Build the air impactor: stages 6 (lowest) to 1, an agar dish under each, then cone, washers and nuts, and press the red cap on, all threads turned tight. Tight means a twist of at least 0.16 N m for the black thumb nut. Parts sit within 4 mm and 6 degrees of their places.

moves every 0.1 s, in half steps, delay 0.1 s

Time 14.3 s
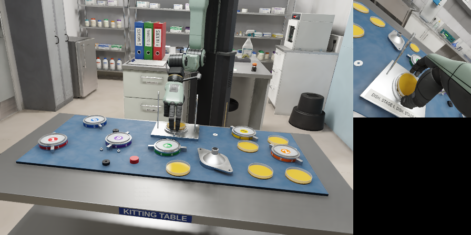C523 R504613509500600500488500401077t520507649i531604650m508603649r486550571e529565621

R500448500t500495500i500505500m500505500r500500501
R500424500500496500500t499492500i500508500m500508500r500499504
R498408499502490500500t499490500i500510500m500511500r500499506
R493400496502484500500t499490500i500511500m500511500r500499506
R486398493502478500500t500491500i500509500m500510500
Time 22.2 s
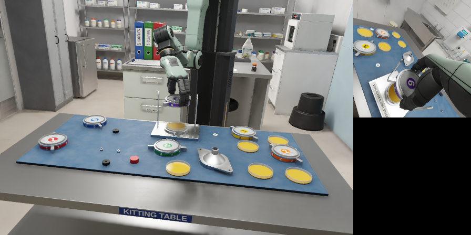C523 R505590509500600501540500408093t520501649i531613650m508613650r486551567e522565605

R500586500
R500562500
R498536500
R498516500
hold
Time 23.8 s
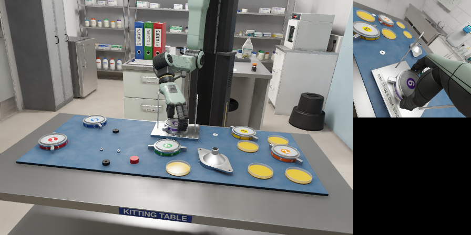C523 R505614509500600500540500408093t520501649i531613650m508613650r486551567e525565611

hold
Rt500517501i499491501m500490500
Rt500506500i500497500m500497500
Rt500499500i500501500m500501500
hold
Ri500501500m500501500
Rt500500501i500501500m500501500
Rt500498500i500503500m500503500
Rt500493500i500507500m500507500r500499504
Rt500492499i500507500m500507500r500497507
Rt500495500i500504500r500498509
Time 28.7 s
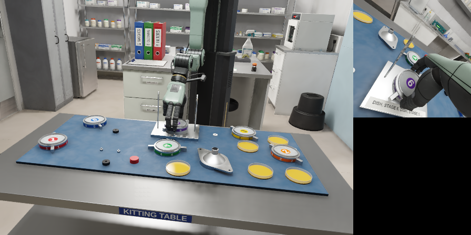C523 R505614509500600500472500404093t520501649i531613650m508613650r486549572e528565623

R498500500500464498500r500501497
R498500500500462498500
R500498500500462500500
R500498500500464500500r500501499
R500500500500464500500
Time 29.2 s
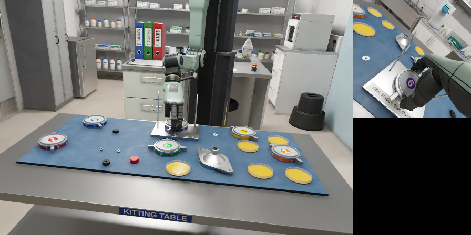C523 R505614509500600500506500400093t519502649i531613650m508613650r486551568e528565619

R500498500500464500500
R498498500500464500500
R500500500500472500500
R500498498500486500500
hold
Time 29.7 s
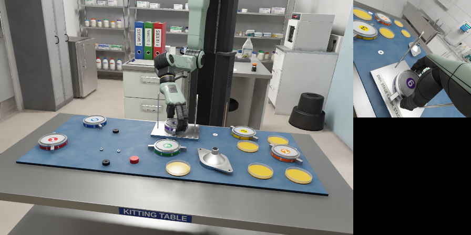C523 R504614509499600499538500408093t519502649i531613650m508613650r486552568e526565612

hold
R500500502
R500502500
hold
hold
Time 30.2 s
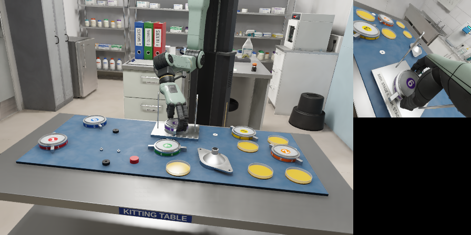C523 R505614509500600500540500408093t519502649i531613650m508613650r486552568e526565612

hold
Rt500511501i500494501m500494500
R500498500t501500500i500499500m500499500
Rt500499500i500501500m500501500
R500496500
R500484500t499500500i500501500m500501500
R500468502i500502500m500502500
R500442500t500496500i500505500m500505500r500500501
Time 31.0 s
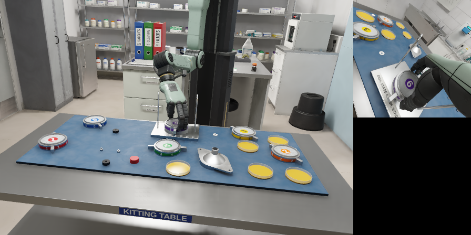C523 R505611509500600499540500408096t519499649i531615650m508615650r486552568e526565612

R500420500502498500500t500494500i500504500m500504500r500498505
R504404499502492500500i500501500r500497508
R512396499502486500500r500497508
R526394496501482498500r500499506
R542402494501480498500r500500504
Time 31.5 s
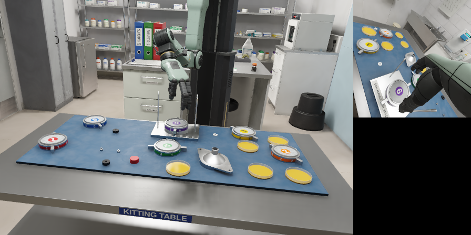C523 R506587509499600500546500411106t519493649i531618650m508619650r486548576e523565606

R564420492502480500500t501500500r500500503
R584442491502480500500
R600472489500478500500
R606498488500476498500
R606518488501474498500
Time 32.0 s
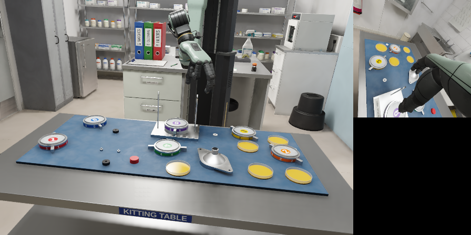C523 R528571506499600500563501422106t520493649i531618650m508619650r486548580e521563595

R604532486500474498500
R602542487500476498500
R598546490500476498500
R598546490499474496500
R600548489499474496500
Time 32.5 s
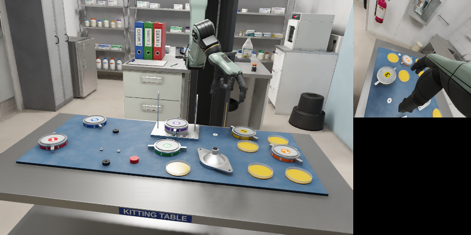C523 R556581503499600500579501439106t520493649i531618650m508619650r486548580e526563593

R600548487500476498500
R598546488500478498500
R598548488498478499500
R600548487497478497500
R600546489499480496500
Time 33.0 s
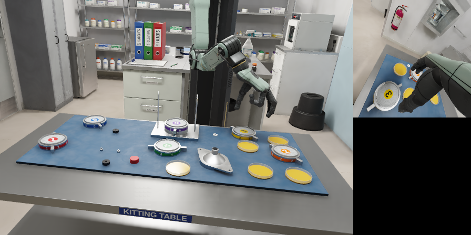C523 R583594500499600500591501458106t520493649i531618650m508619650r486548580e532562588

R598546490500480498500
R592546489500482498500
R584544489500486498500
R556542494498490499500
R526536497498494499500
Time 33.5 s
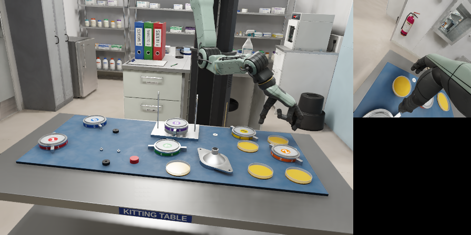C523 R608606497499600501597501474106t520493649i531618650m508619650r486548580e541558578

R506522500
hold
R498502500500500498500
hold
R500502500t500502500i500498500m501498500
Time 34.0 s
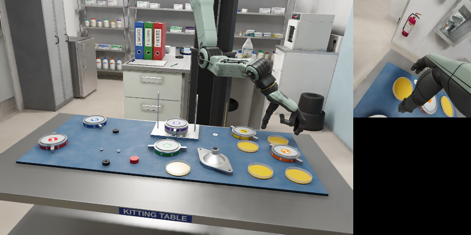C523 R609610497500600500597500476106t520493649i531618650m508619650r486548580e543557577

R500514500t500505500i500495500m501495500
R500526500t500505500
R500538500t500505500i500496500m500495500
R500542500i500499500m500499500
R500536500t500510501i499495501m500495500r500501498
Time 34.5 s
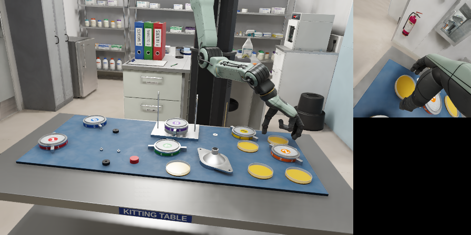C523 R609617497500600500597500476094t520499649i531613650m509613650r486548580e543557577

R500524500t500501500i499500500m500499500r500501500
R500512500t500507501i500497500m500496500r500500499
Rt500497499i500501499m500501500r500499501
hold
Rm500501500r500500501
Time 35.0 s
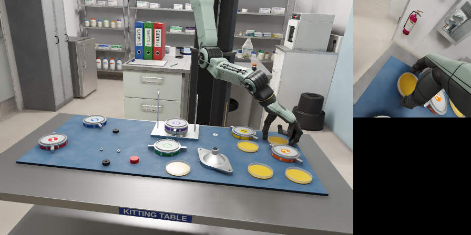C523 R610621496500600500597500476087t520504649i530610650m508610650r486548579e543557577

Rt500501500i500498500m500498500
Rt500506500i500494500m500495500
hold
Rt500505500i500494500m500495500
Rt500505500i500494500m500495500
Rt500505500i500494500m500495500
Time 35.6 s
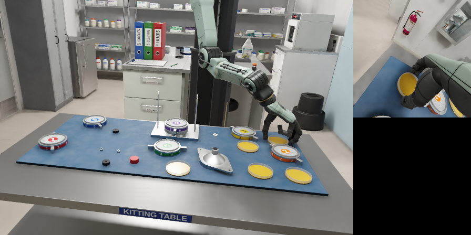C523 R610621496500600500597500476079t520508648i530605650m508606650r486548580e543557577

Rt499500500i501500500m500495500
Rt500503500i500499500m500499499
Rt500507500i500497500m500499499r500500497
Rr500500496
Rm500498500
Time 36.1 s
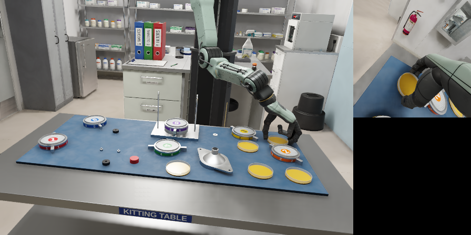C523 R610621496500600500597500476075t519509648i531603650m508604649r486548578e543557577

Rm500497500r500500497
Rr500500497
R500496500r500500497
R498482500500502500500
R496464501500504500500t501506500r500501498
R490440501500510500500
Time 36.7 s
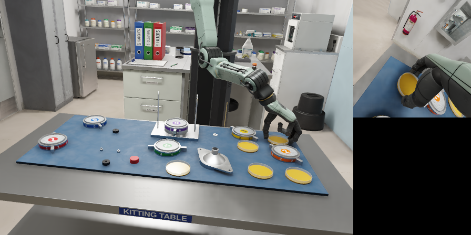C523 R609620496500600500597500475075t519509648i531603650m508603650r486548573e543557577

R480418503500518500500
R458412506500524500500
R436418508500528500500
R418432508502530500500
R406446511502532501500
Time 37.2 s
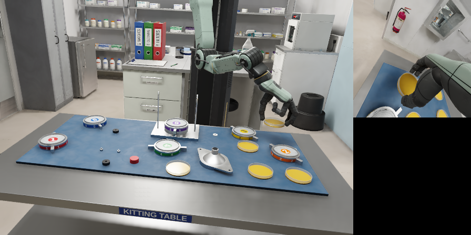C523 R600599498500600499591499458075t520509648i531603650m508603650r486549572e538560584

R400456513502534501500
R398458511500536502500
R398458511500538502500
R398460511500538502500
R400462511502538501500
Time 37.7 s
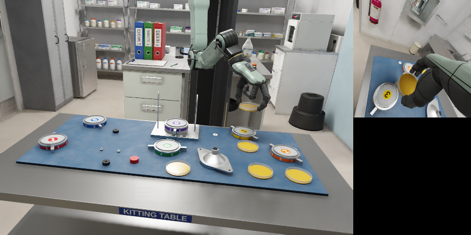C523 R574585501501600499572499430075t520509648i531603650m508603650r486549572e530563595

R400460511502538501500
R400460511500538502500
R400460511500538502500
R400460513502538501500
R398460511503538503500
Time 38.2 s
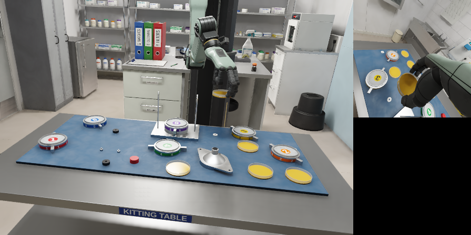C523 R546574504501600499542499409075t520509648i531603650m508603650r486549572e526564602

R397460510501536504500
R395464510500534502500
R396484512500532502500
R400508511500530502500
R420546510502528501500
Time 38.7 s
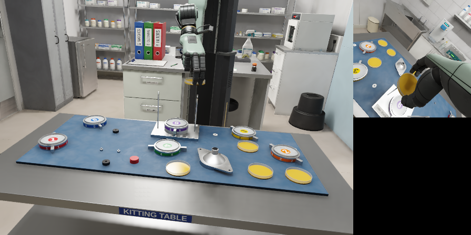C523 R518565507501600499510499401075t520509648i531603650m508603650r486549572e523564601

R444578506502526501500
R470598503500520502500
R488608501499514504500
R498610500
R500600500
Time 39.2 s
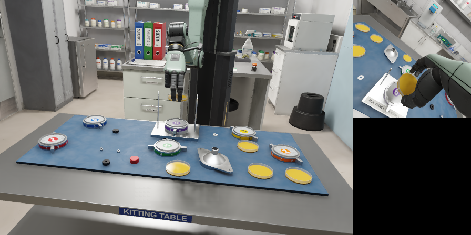C523 R505585509501600500489500401075t520509648i531603650m508603650r486549572e526565613

R498578500
R500552500
R500526500
R500510500500500500500
hold
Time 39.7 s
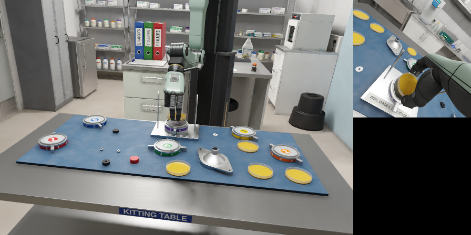C523 R505603509500600500489500401075t520509648i531603650m508603650r486549572e528565620

R500500500
R500502500
R500512500
R500524502
R500526502
R500522500
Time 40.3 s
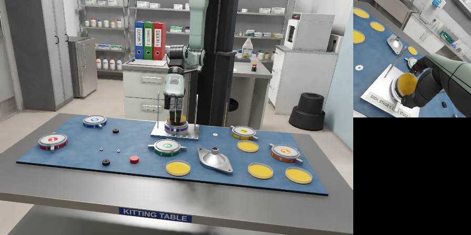C523 R505606509500600500489500401075t520509648i531603650m508603650r486549572e528565620

hold
R500504500
hold
hold
R500498500t500504500m500498500
R500496500t500501500i500499500m500499500
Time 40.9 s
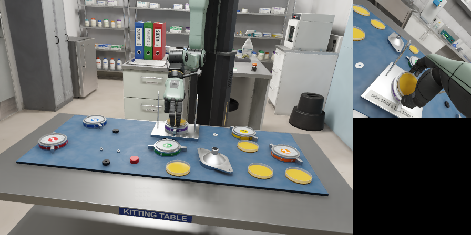C523 R505609509500600500489500401075t520509648i531603650m508603650r486549572e529565621

Rt500499500i500501500m500501500
R500496500
R500486500t500499500i500501500m500501500
R500470500t500499500i500501500m500501500
R498448500t500497500i500503500m500503500
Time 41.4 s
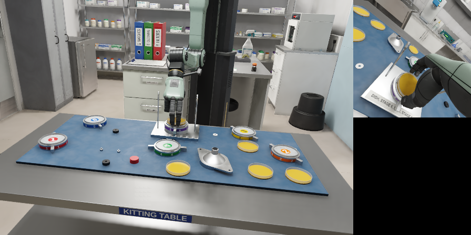C523 R505608509500600500488500401077t520508648i531604650m508604650r486549572e529565621

R498426500500498500500t500494500i500507500m500507500r500499504
R492410500t500491500i500509500m500510500r500499506
R482402502500496500500t500490500i500511500m500511500r500499506
R468404504502494500500t500489500i500511500m500511500r500500504
R451414508502494500500t500492500i499506500
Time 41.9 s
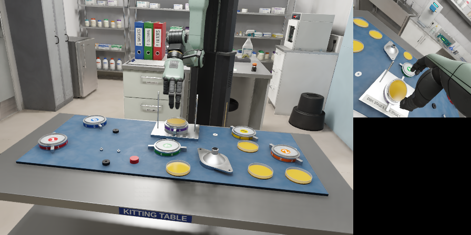C523 R503587509500600499490499400097t520498648i531614650m509615650r486548577e527565614

R429436512502494500500i500504500r500500502
R411460514502494500500r500500501
R401490515502494500500i500501500
R399514515502494500500
R403530516500494500500
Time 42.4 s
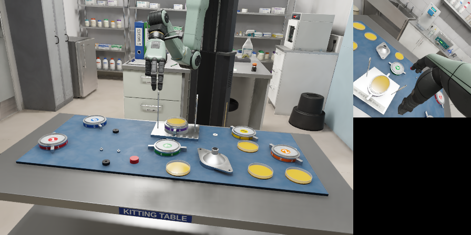C523 R482572513500600500496500400112t520490648i531622650m509622650r486548580e518564601

R405538516500494502500
R407546517500494502500
R409548515500494502500
R409548515500494502500
R409548515500494502500
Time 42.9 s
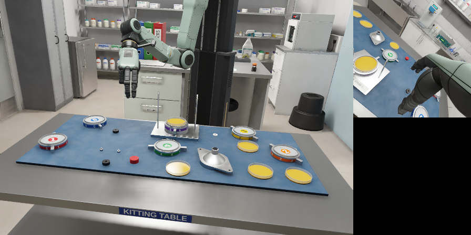C523 R456583517501600500503500400112t520490648i531622650m509622650r486548580e509563598

R411548514500494502500
R411548514500496502500
R409548515500496502500
R411548514499496502500
R417546515499496502500
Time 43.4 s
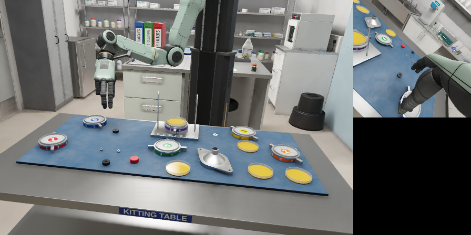C523 R431597521501600500508500400112t520490648i531622650m509622650r486548580e495558594

R425544513500496502500
R452540508
R480532503
R496518501
hold
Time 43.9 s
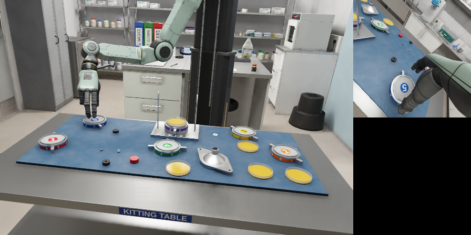C523 R414609524501600500511500401112t520490648i531622650m509622650r486548580e483553592

R502500500
hold
R500502500
R500514500
R500526500
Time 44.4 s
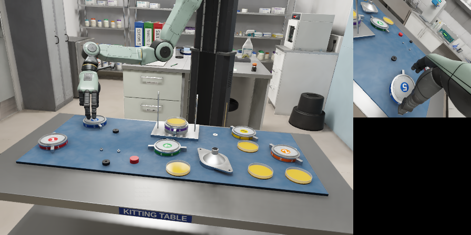C523 R414610524500600500511500401112t520490648i531622650m509622650r486548580e483553592

R500536498
R500542498
R500538500
R502526500
R502512501
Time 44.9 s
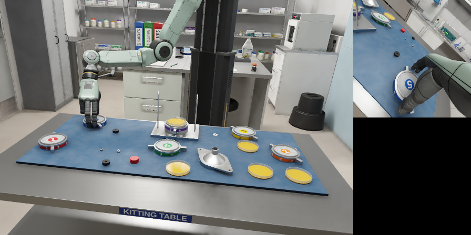C523 R414619524500600500511500401112t520490648i531622650m509622650r486548580e482553591

hold
hold
hold
Rt500504500i500496500m500496500
Rt500506500i500495500m500495500
Ri500495500m500495500
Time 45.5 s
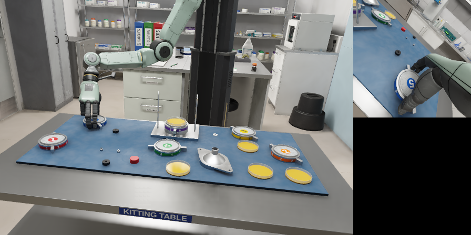C523 R414621524500600500511500401110t520491649i531620650m509621650r486548580e483553591

Rt500505500i500495500m500495500
Rt500505500i500495500m500495500
Rt500506500i500495500m500495500
Rt499500500i500501500m500495500
Rt500505500i500498500m500498500
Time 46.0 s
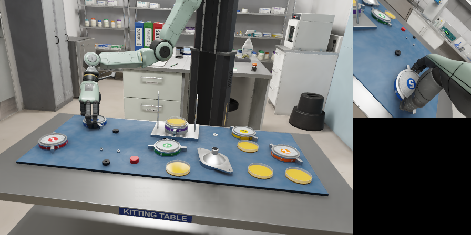C523 R414621524500600500511500401096t519498648i531614650m508612650r486548580e483553591

Rt500514501i500493501m500495500r500500497
Rt501524501i499489501m500491500r500500496
Rt501525501i499488501m499489500
Rt501525501i499487501m499488500r500500497
Rt501524500r500500497
Rr500500497
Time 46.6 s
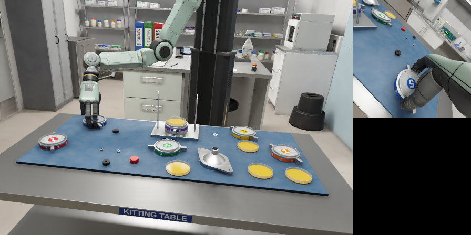C523 R414621524500600500511500401093t520501649i531613650m508612650r487548575e483553591

Rm500488499r500501497
R500492500r500501497
R500478498
R502456500500504500500r500501497
R506432500500508500500
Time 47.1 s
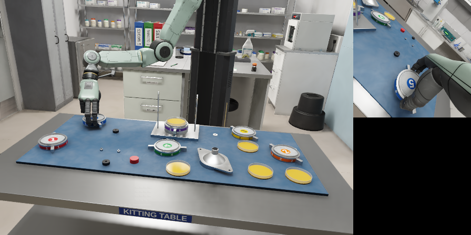C523 R414617524500600500510500401093t520501649i531612650m508612650r486549571e483553591

R516416498500510500500
R528408495500512498500r500501498
R539408492500514498500
R553412491500516500500
R567422489502518500500
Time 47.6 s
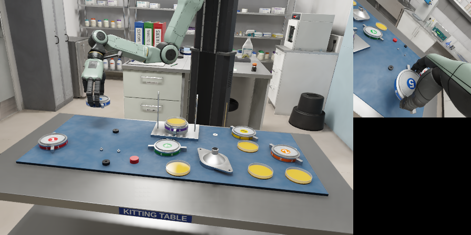C523 R421594523499600499499499400093t520501649i531612650m508612650r486551567e489556593

R579434486501518498500
R589446484500518498500
R593456485500518498500
R595462484500520498500
R597466484500520498500
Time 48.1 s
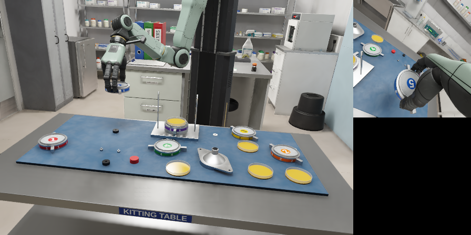C523 R445578519499600500480500402093t520501649i531612650m508612650r486551567e504561596

R597468484502518500500
R597468484502518500500
R597466484500520498500
R599466483500520498500
R597468484500518498500
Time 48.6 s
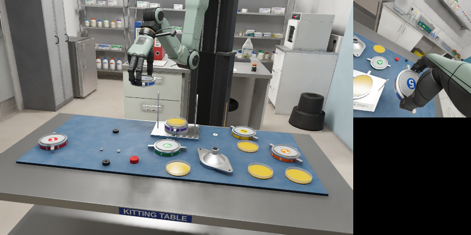C523 R472568514499600500461500408093t520501649i531612650m508612650r486551567e517564600

R595474484500516498500
R593486485500516498500
R591508485500514498500
R579538486500514498500
R559568489500514498500
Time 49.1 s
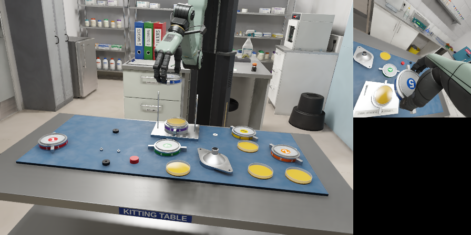C523 R498566510500600500447499415093t520501649i531612650m508612650r486551567e523564602

R536590495500510500500
R514600499500506500500
R502602500500504498500
R500596500
R498582500t500524500i499487501m501488500r500501500
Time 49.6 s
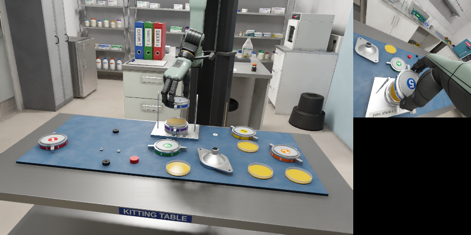C523 R505592509500600500440500420093t520501649i531612650m508612650r486551567e526565615

R498560500
R498534500
R499514502
hold
hold
